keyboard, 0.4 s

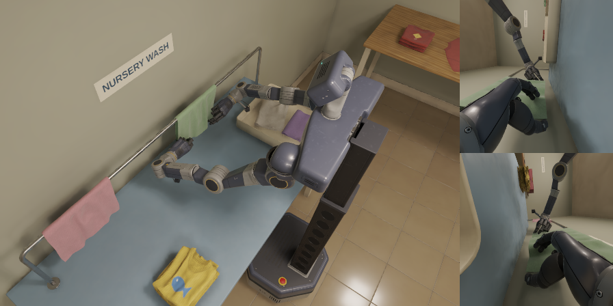R -64 1317 1258, -80 59 -14, -11 -37 -92, 59, tips 15 11 124, 24 86 126, 6 84 125, -10 41 66, -21 39 59. L -205 1307 1062, -15 54 83, -86 35 -38, 54, tips 15 -12 124, 24 -80 125, 7 -81 125, -10 -40 66, -21 -39 60. Base. Camera 2218, 2 79 61, 100 -3 0

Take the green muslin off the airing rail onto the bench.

R> r1 x13 thumb 0 5 0 index 0 -6 0 middle 0 -6 0 L> d2 w1 x14 thumb 0 -6 0 index 0 6 0 middle 0 6 0
